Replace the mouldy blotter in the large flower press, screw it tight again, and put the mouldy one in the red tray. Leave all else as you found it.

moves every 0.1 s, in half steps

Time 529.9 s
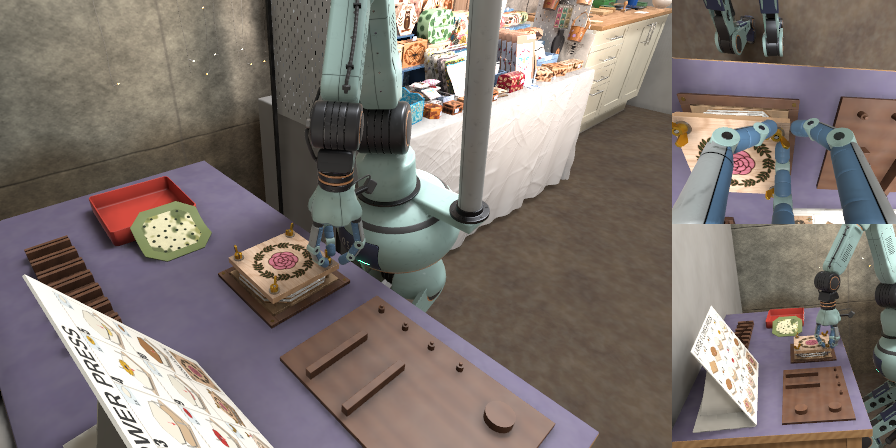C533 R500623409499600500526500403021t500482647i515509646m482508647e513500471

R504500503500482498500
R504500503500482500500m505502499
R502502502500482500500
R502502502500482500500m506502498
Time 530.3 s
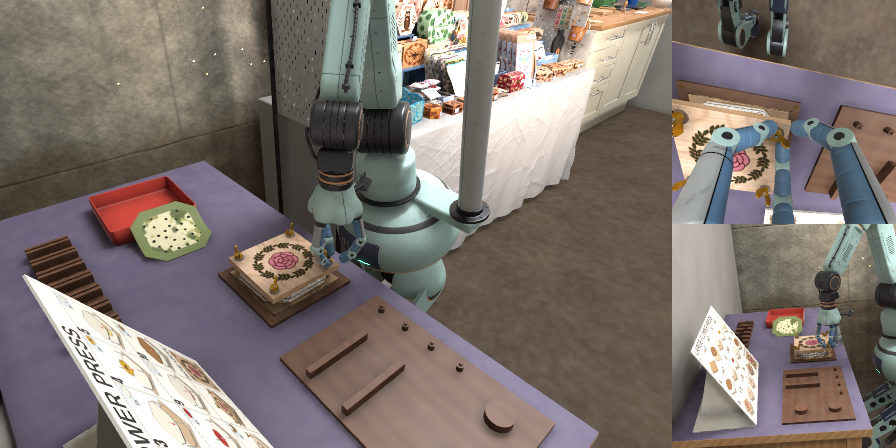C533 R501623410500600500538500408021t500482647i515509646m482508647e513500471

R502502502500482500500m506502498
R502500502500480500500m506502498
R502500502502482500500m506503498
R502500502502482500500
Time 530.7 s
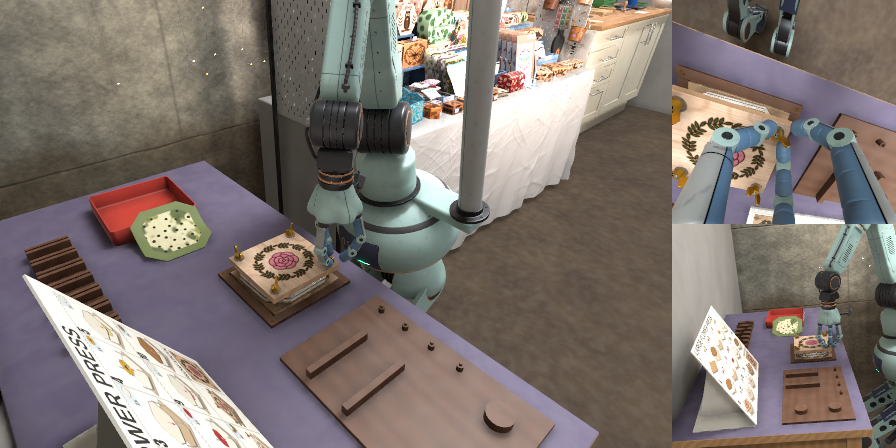C533 R501623410500600500551500414020t500482647i515509646m484509647e513500472

R502500502500482500500
R501500504500482500500m505501499
R501500504500482500500
hold
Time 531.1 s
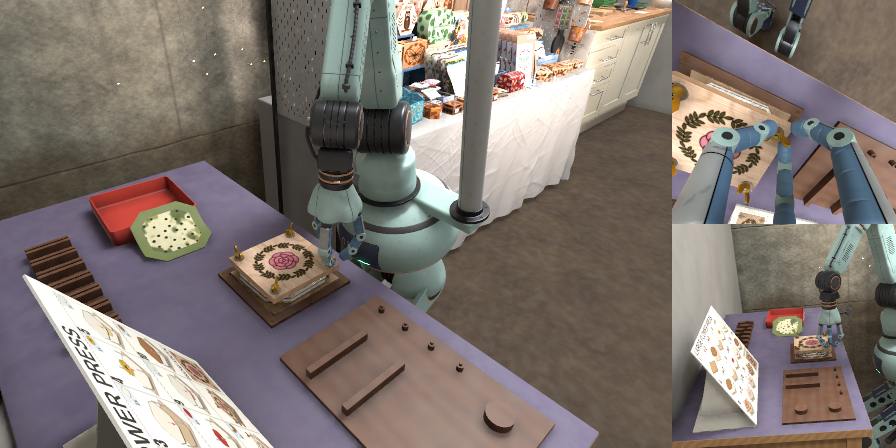C533 R501623410500600500562500422020t500482647i515509646m484510647e514499472

R500500500500496500500
hold
hold
R500500502500486500500m504500499
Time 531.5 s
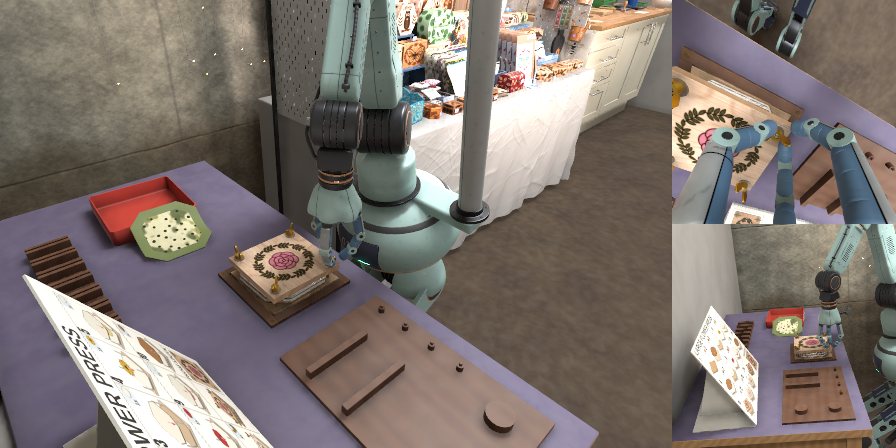C533 R501623410500600500564500423019t500482647i515509646m485510647e514499472

R498500502502468500500
R498500502502454500500m504499499
R497502504500446500500
R497500506500436500500
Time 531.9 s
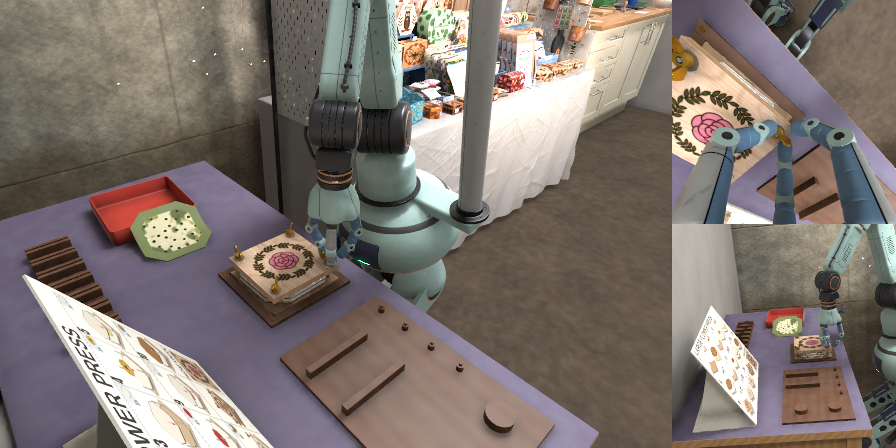C533 R500623411500600500584500446019t500482647i515509646m486510647e513499472

R497500506500428500500
R496500503500420500500m502499498
R494500503500410500500
R494500503502398500500
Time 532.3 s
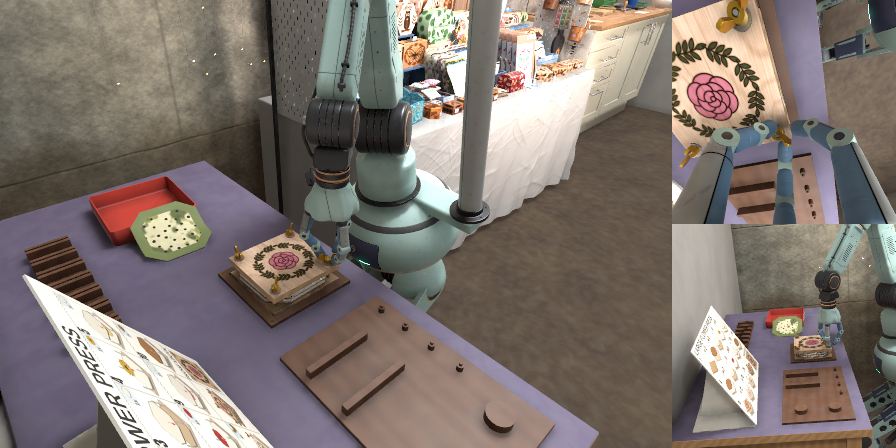C533 R499623412500600500600500503019t500482647i515509646m486510646e514499473

R494500501502392500500t500499499
R492500499500386500500m501499499
R492500499500392500500m501499500
R494500499500428500500
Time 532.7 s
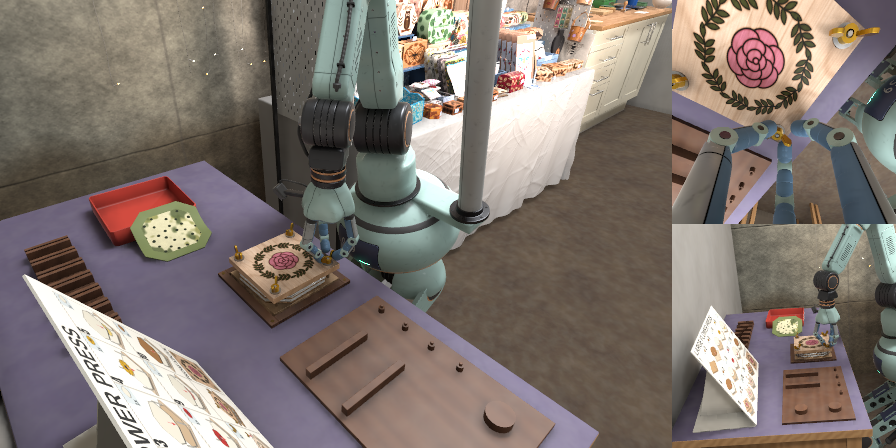C533 R498623412500600500567500574019t500482646i515509646m486509646e513499472

R498500498500470500500t500502499i496498498m503497498
Rt500508497i490494495m509494495
R500498500500498500500t500510496i486492493m513492493
R500498500t500510496i489493494
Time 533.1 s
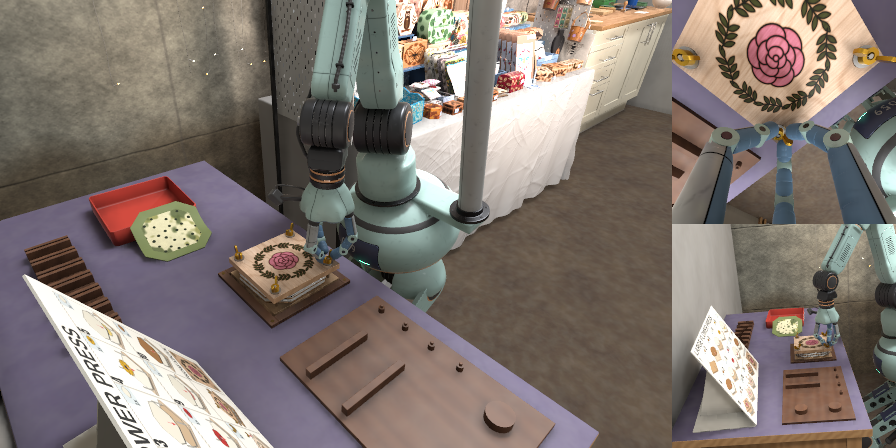C533 R497623412500600500557500582008t500486644i507504642m489507644e513499472

Rt500502499i499500500m504497498
Rt500496502i506504503m499500500
Rt500495502
Rt500497502i504503503
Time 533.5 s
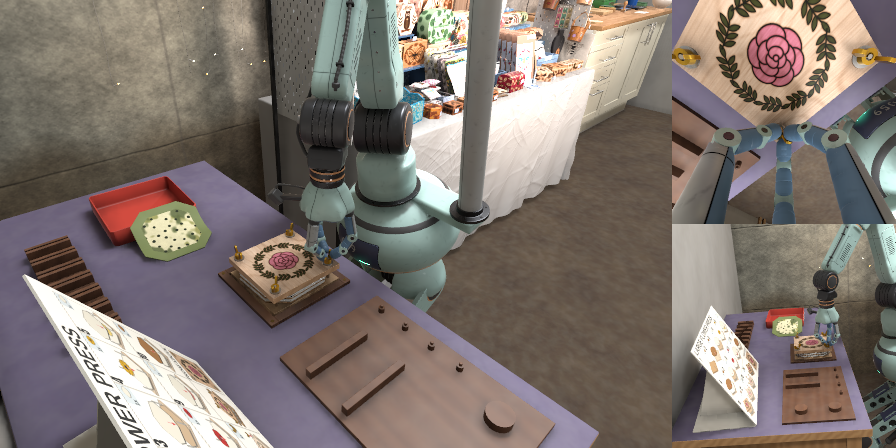C533 R497623412500600500556500583007t500488644i508504643m488507645e513499472

Rm501500500
Ri501501501
Rt500498501i501501501m500500501
R500502502t500497501i502501501m499501501
R498504502t500494501i506503501m496502501
R499504504t500492501i508504501m493504501
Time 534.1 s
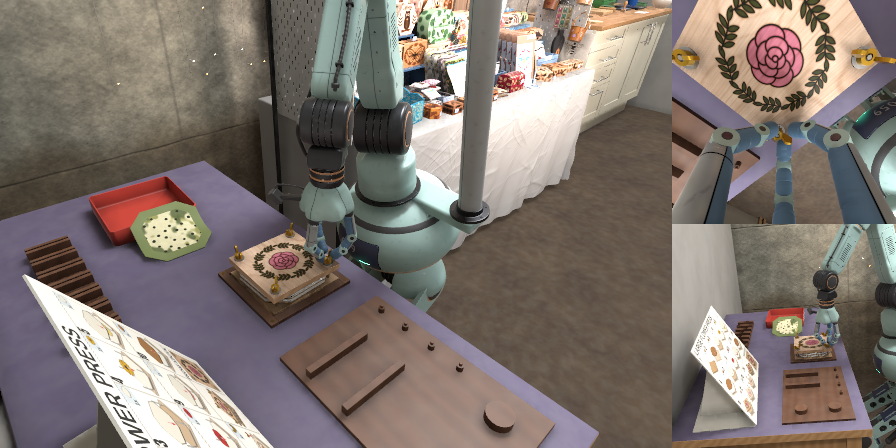C533 R497623412500600500557500582015t500483646i512507646m486508646e513499472

R503502504t500494501
R506502503t500494501i507504501m493504501
R506502501t500495500i505503500
R508502499t500495500i505503500m495503500
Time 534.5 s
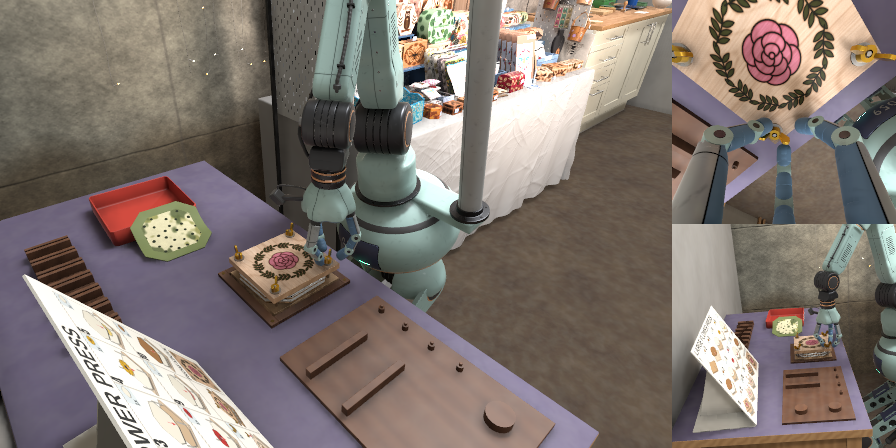C533 R498624413500600500556500583032t500475647i521512647m479512647e513499473

R512500498t500496500i504502500
R519500494t500495500i505503500m496503499
R527500492t500494500i504503500m496502500
R534500501t500495500i503502500
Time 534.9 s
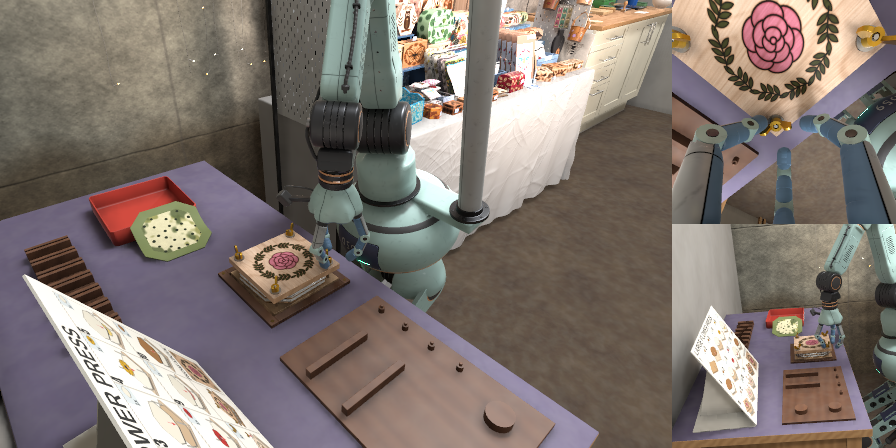C533 R502624412500600500557500582044t500469647i526515646m475515646e514499472

R539500513500502500500
R532500531498518500500m499501500
R521500541498536500500
R495500536500544500500t500504499
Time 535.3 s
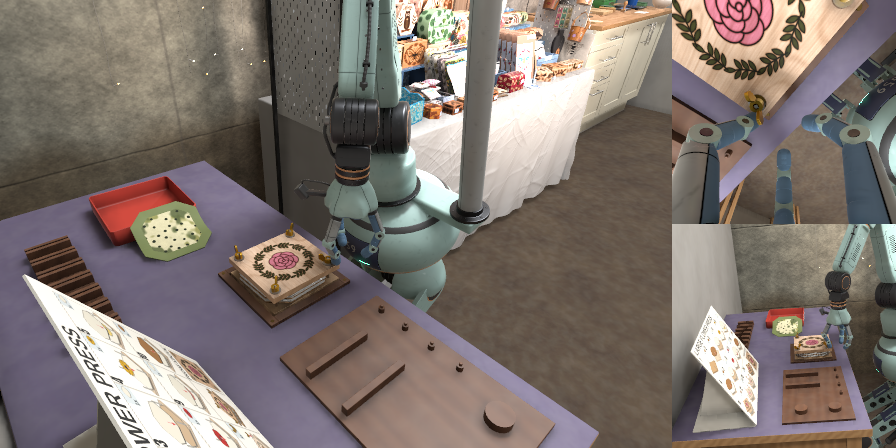C533 R508624417500600499567501574050t500463647i527516646m473516647e515498478

R471500522502546500500t500506499
R460500495502546498500t500506499
R460500468500548498500t500503500i499499500m502499500
R479500447500548500500t500502500i493496498m507496498
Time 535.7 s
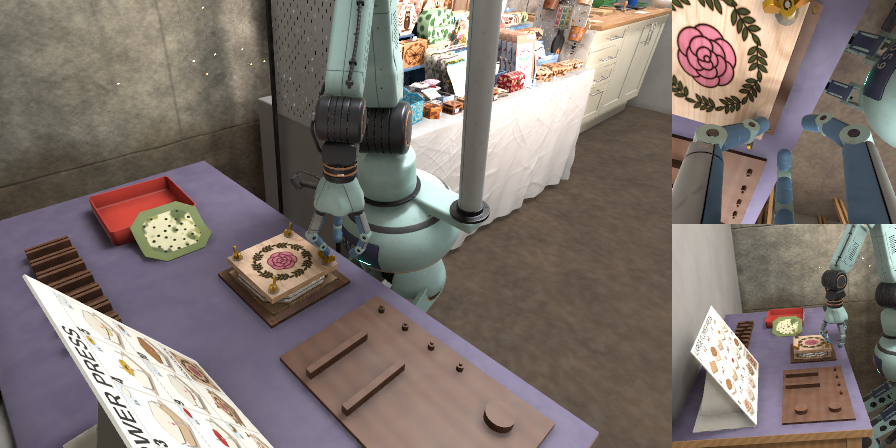C533 R503624418500600500586500551044t500472645i527516646m473516647e515499476

R500500439500546502500t500508498i484490494m516490494
R517500452500530500500t500516493i474485487m525485487
R522500475498510500500t500524489i472484483m528484483
R498498500t500498501i510506505m490506505
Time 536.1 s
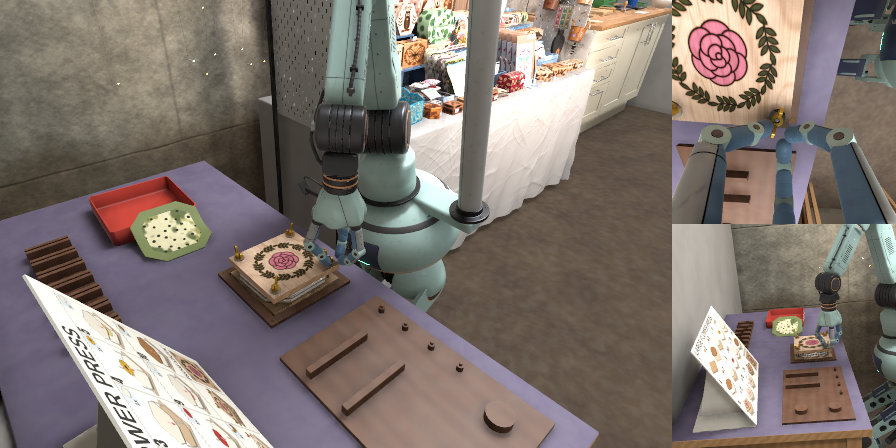C533 R503624408500600500596500526011t500478644i508505639m491505639e513500470

R468496516t500489505
R466496514t500483507
R485500506
R498500500t500499500
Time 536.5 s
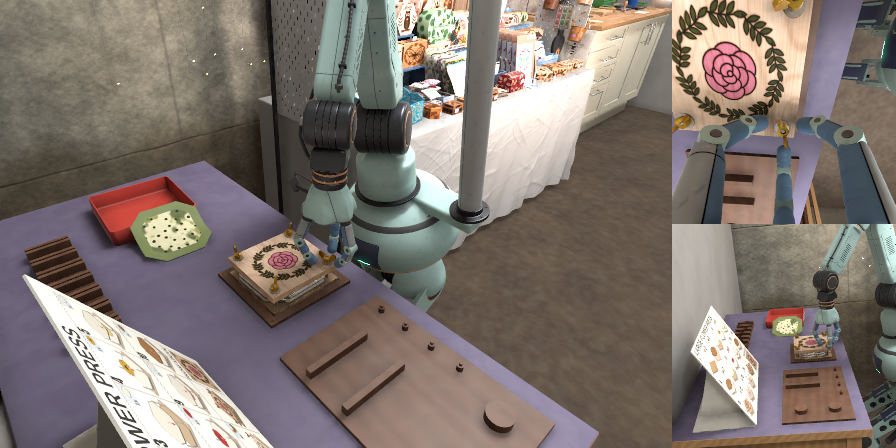C533 R498623410500600499596500527038t500470648i522513646m478513646e513500471

Rt500503499
hold
hold
hold
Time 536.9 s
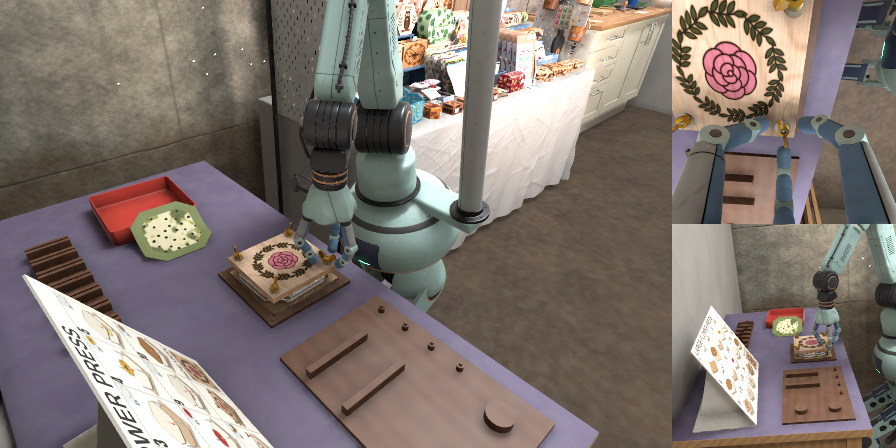C533 R498623410500600499596500527038t500473647i523513646m477513646e513500471

R502502502t500498499i503502500m497502500
R503502506t500496500i505503501m496503501
R508502513i504502500m496502500
R513502520
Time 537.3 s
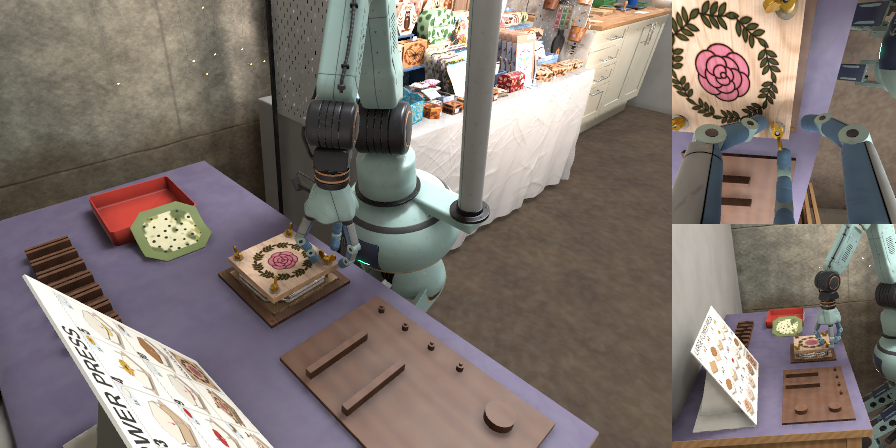C533 R500624412500600500596500527046t500469647i527515647m473515647e513499472

R517502524
R519500525
R527500522
R536502515502502498500
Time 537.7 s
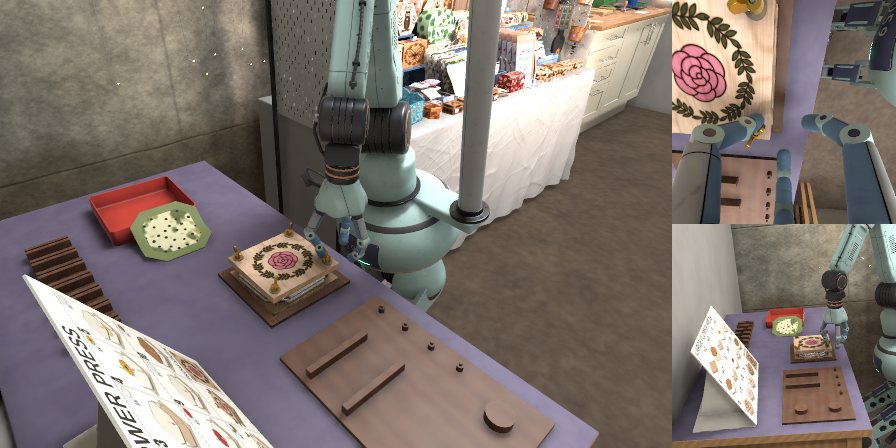C533 R505624416499600499596501527049t500465648i527515646m473516646e515498477

R541502495502518498500t500503499
R538500473500532500500t500505498
R522500455500538500500
R505500446500540500500
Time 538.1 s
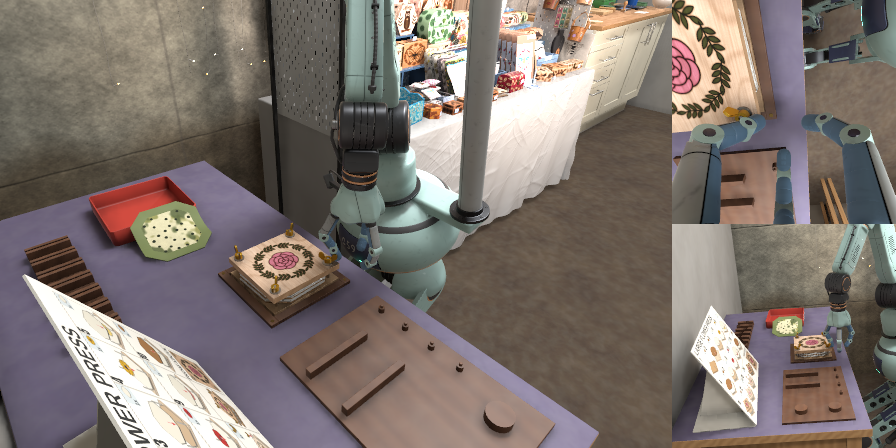C533 R511624411499600501600501503047t500469646i527515646m473516646e514499473

R487500450498540500500t500503499
R471500460498540500500t500501500
R461500477498540498500t500499501
R458500494500536498500t500497501
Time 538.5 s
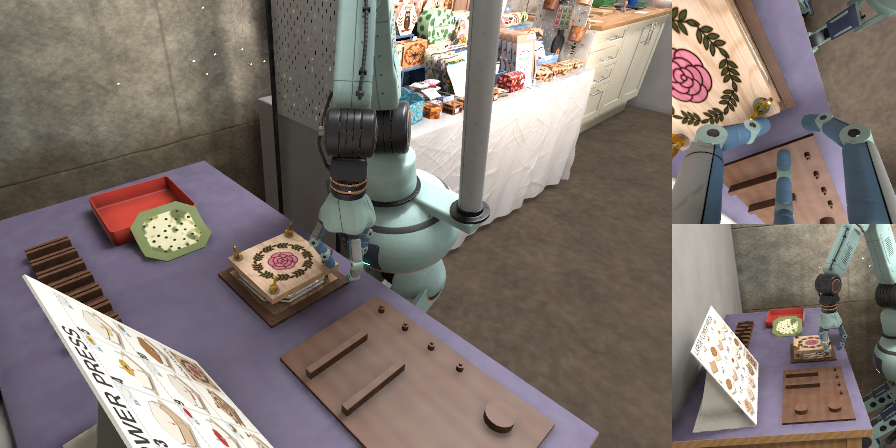C533 R505624404500600500596500473043t500474645i527515646m473516646e513501467

R468500512500524500500t500495502
R483502524t500494502
R493502519t500493502
Rt500493502
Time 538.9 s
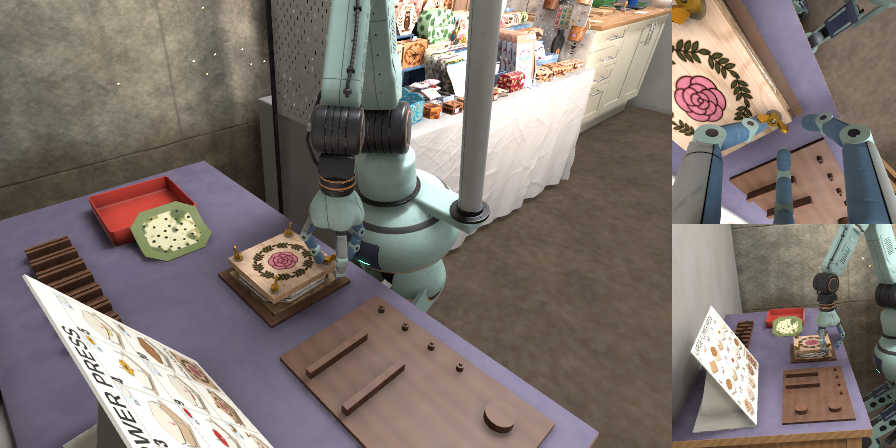C533 R501624406500600500594500466046t500469646i527515646m473516646e513500468

hold
hold
R503500506500468500500
R505498511500442500500
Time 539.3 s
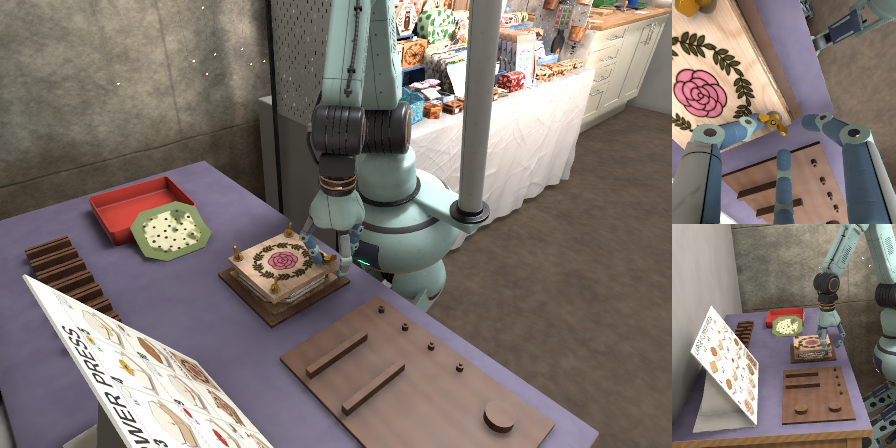C533 R502624407500600500598500481049t500466648i527515646m473516646e513500469

R505488507500454500500t500499500
R502476502500478500500t500508499i495498500m505498500
R500470500500490500500t500514499i490494500m510495500
R498472500500492500500t500514499i490494500m510494500
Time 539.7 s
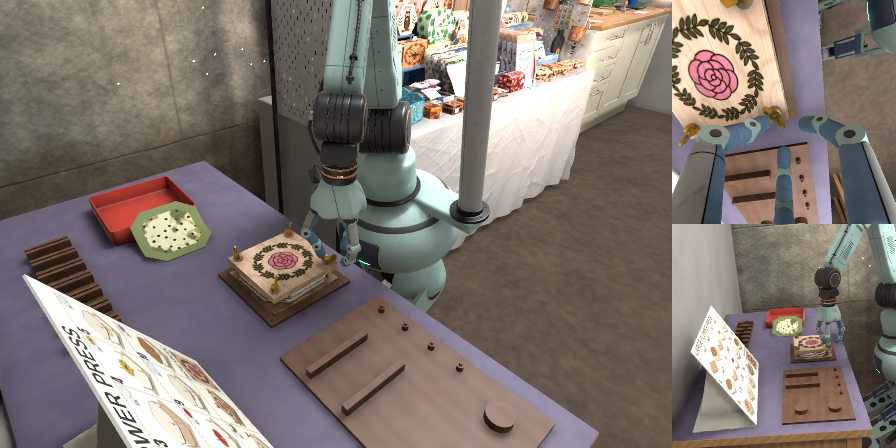C533 R502619408500600500600500499034t500475647i522512647m478513647e514499473

R494484499500492500500t500504499i497498499m503498499
R490494501500492500500t500512495i485491493m515491493
R486500502500492500500t500505499i494497498m506497498
R486500502500494500500t500515494i482490491m518490491
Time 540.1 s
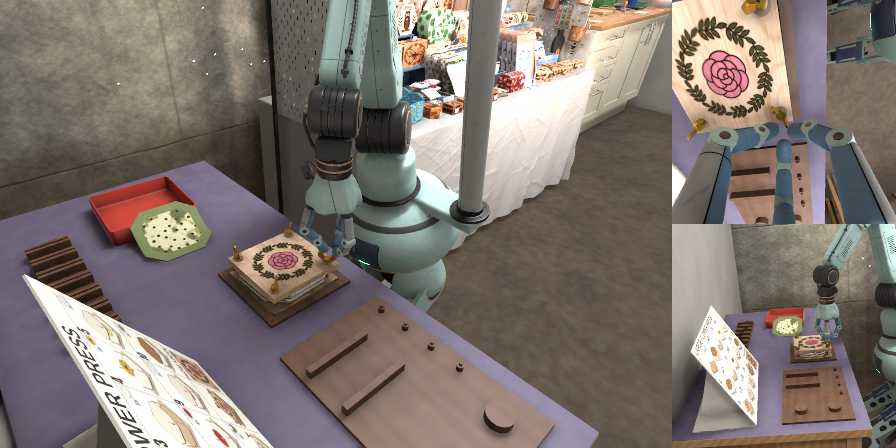C533 R500618408500600500600500504012t500485644i511506643m488507643e514499474

Rt500497503i504503504m496502504
Rt500504498i495497498m505497498
Rt500493504i509505505m492505505
hold
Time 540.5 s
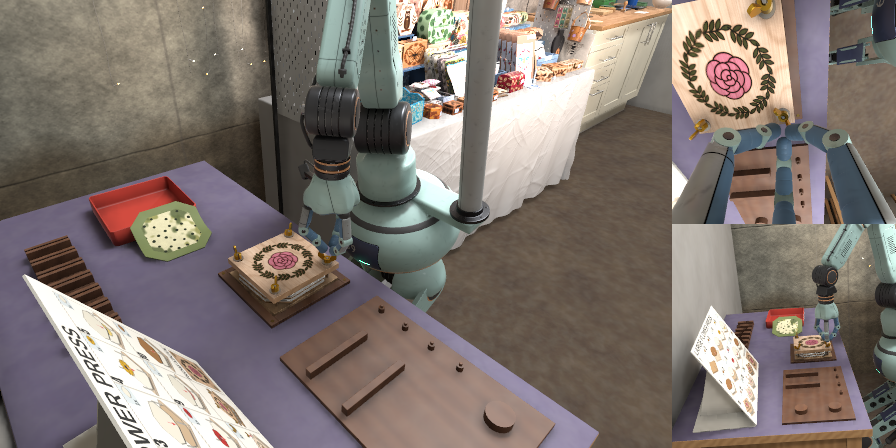C533 R499618408500600500600500506009t500486645i510506644m490506644e514499474

hold
hold
hold
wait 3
R500512500500496500500
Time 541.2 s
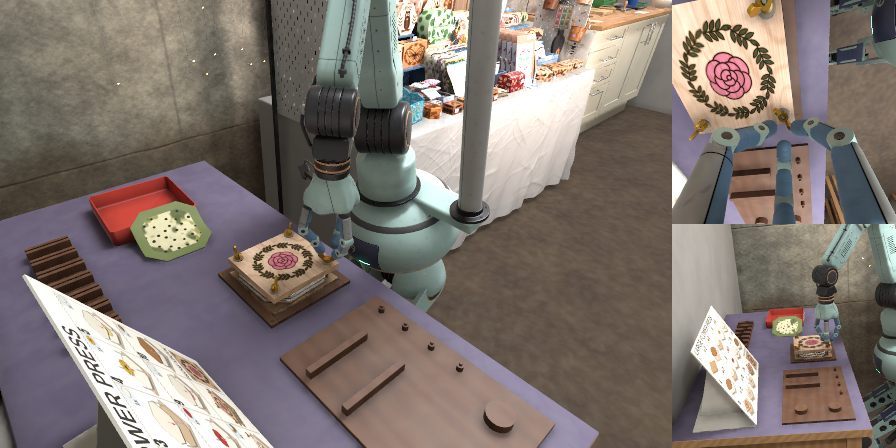C533 R499618408500600500600500506019t500483647i516509646m485509646e514499474

R500524500
R500524502500496500500
R500520502500502500500
R498514500500534500500
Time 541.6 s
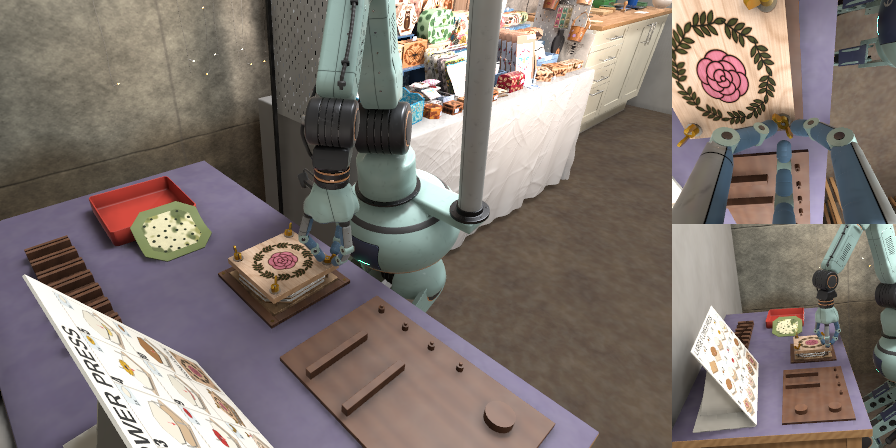C533 R499622409500600500600500507019t500483647i516509646m485509646e513500471

R494508497500566500500
R494502497500570500500
R496500499500564500500
R496500501500564500500t500499500
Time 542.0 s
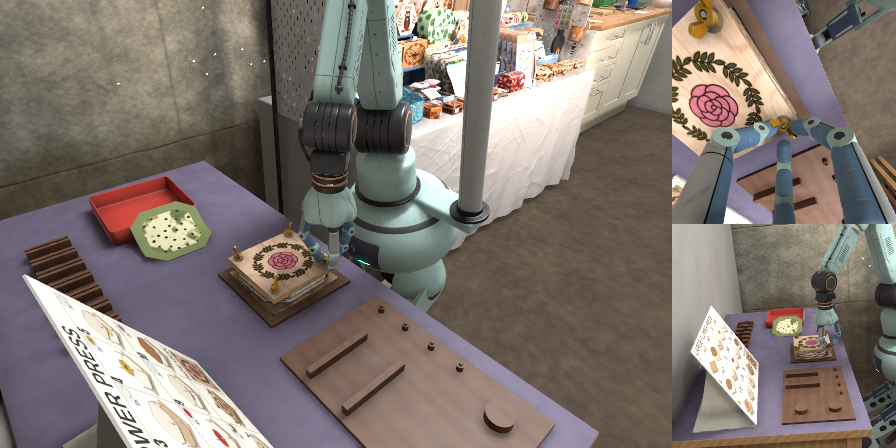C533 R498623408500600500592500460019t500483647i516509646m485509646e513500470

R494500501500572500500
R494500503500582500500
R496500503500594500500
R495500505500602500500
